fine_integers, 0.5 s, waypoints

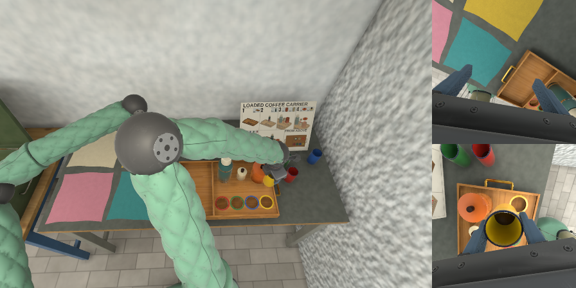R 434 -616 1060, 2 -20 -98, -100 -4 -1, 55. L 737 -145 1127, 0 0 -100, 0 -100 0, 110. Base. Camera 120 -213 1902, 53 -22 -82, -34 -94 3
43353,-61636,105954,21650,-20740,2312,5512,73650,-14545,112692,-31395,-3,22,11000,0,0,0

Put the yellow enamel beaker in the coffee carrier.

39035,-61464,99251,21613,-20733,2246,4514,73726,-14575,112643,-31401,-5,25,11000,-4,5,-2
